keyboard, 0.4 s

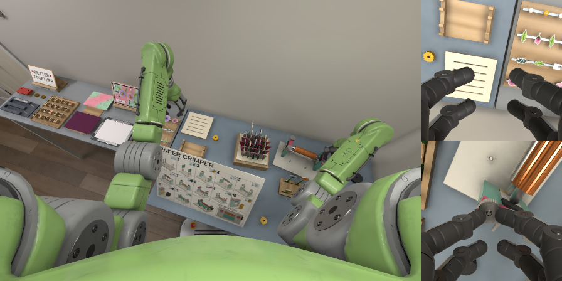R 542 732 291, 8 100 2, -9 -1 100, 8, tips 18 -13 146, 18 11 146, -18 13 146, -18 -13 147. L -159 593 461, 0 100 0, -99 0 15, 34, tips 19 25 147, 18 -25 147, -18 -24 146, -18 25 147. Base. Head 0 62. Camera 858, 0 88 47, 100 0 0

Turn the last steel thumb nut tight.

R> a6 f1 s13 i4 e51 j1 z2 index 0 1 0 L> x1
